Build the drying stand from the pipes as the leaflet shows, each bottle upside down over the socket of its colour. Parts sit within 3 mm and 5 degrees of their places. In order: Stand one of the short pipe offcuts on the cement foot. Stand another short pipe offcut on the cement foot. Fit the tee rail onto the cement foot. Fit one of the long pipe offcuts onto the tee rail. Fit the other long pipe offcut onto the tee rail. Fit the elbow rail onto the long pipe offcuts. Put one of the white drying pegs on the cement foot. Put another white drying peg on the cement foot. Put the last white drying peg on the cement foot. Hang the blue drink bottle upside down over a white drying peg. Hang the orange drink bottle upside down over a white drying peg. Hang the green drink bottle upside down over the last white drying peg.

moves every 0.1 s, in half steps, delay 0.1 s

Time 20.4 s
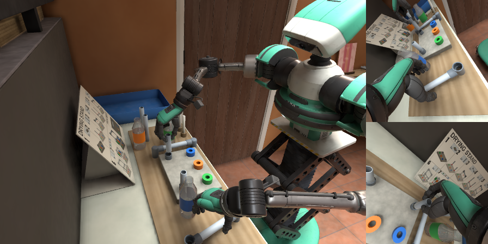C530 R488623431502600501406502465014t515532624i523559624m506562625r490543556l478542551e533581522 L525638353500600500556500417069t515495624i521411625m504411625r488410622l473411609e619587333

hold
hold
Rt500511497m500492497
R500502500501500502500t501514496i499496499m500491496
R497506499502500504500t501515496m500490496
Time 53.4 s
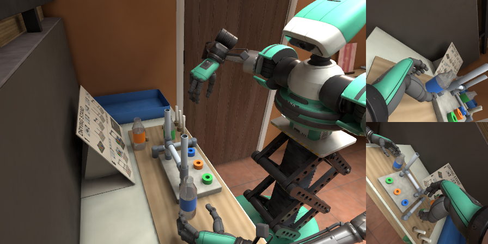C530 R521585444493599507429500430050t515514624i524579626m506580625r490540566l478539559e539567538 L511637356465508593594500535068t515495624i521412625m503412625r487412622l473409609e619590334

R531570538505460497500
R522584538505460497500
R515590537506462499500
R513590536506462499500
R513590536506462499500
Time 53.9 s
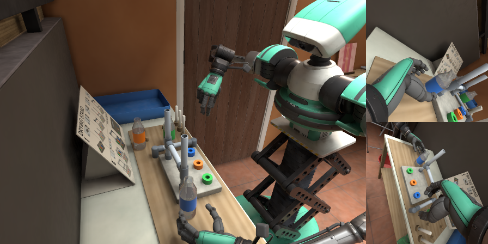C530 R528601452490599509454504411050t515514624i524579626m506580625r490540566l478539559e550574553 L511637356465509593594500535068t515495624i521412625m503412625r487412622l473409609e619590334

R507586534506460499500
R500578529506460499500
R484566518506462499500
R469554508506462499500
R449536495506460499500
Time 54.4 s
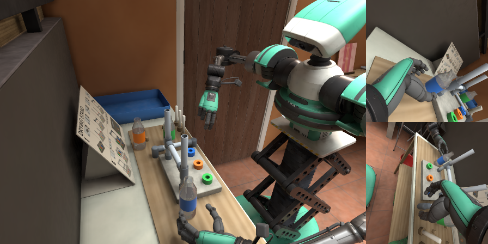C530 R528624461486598512488510401050t515514624i524579626m506580625r490540566l478539559e558577561 L511637356465509593594500535068t515495624i521412625m503412625r487412622l473409609e619590334

R434522483506460499500
R419510474507460501500e444516442
R412506469507462501500e440510433
R415508470505464502500e446512433
R427518473505470502500e457518438
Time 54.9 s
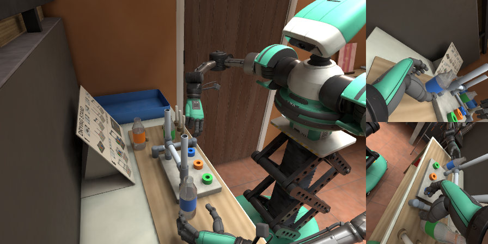C530 R511629456483598512522515404050t515514624i524579626m506580625r490540566l478539559e547581549 L511637356465509593594500535068t515495624i521412625m503412625r487412622l473409609e619590334

R453524485503480501500e476514458
R480526494
R496518500501498502500
R500506500
hold
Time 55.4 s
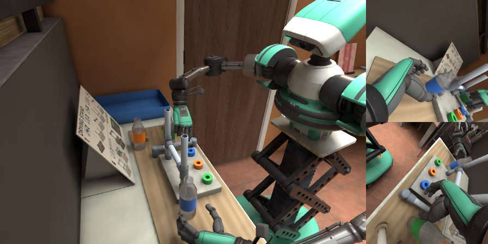C530 R501635453481598511536517408050t515514624i524579626m506580625r490540566l478539559e541584540 L511637356465509593594500535068t515495624i521412625m503412625r487412622l473409609e619590334

hold
R496512502t500503500i500497500m500497500
R493526503t500508500i500491500m500492500
R495536503t500511500i500494500m500489500
R496536500t500504500i500493500m500495500
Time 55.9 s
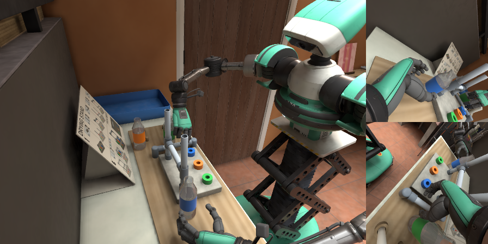C530 R500638453481597511536518408040t515519624i524573626m506574625r490540566l478539559e541585540 L511637356465509593594500535068t515495624i521412625m503412625r487412622l473409609e619590334

R500536500t500503500m500496500
R500530500t500502499i499496499m500498499
R501518502t501516496i499492497m500491497r500500498l501500498
Rt500499500i500499500m500499500r499500500l501500500
Rt501508498i500495499m500496499r500500499l500500499
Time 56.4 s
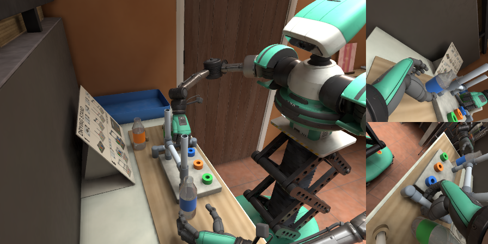C530 R500645453481597511536518408020t515530623i523565624m506565624r490540565l479539559e541588539 L511637356465509593594500535068t515495624i521412625m503412625r487412622l473409609e619590334

R502498499t501511498i499493499m500495499r500500497l500500497
Rt500497501i500503500m500503501r500500501l500500501
Rt499494502i500505501
Rt499493502i501505501m500505502r500500502l500500502
Rt500497501i500502501m500502501
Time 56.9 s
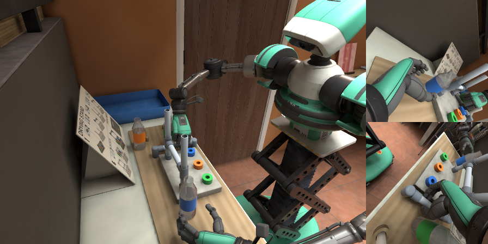C530 R500645453481597511536518408026t515527624i523568625m506568625r490540566l479539559e541588539 L511637356465509593594500535068t515495624i521412625m503412625r487412622l473409609e619590334

Rt500505500i500495500m500496500
R500500500t500507500m500495500
Rt500503500i500499500m500499500
Rt501511497i499496499m500496498r500501499l501500499
Rt502519493i499491497m500492496r500500497l501500497
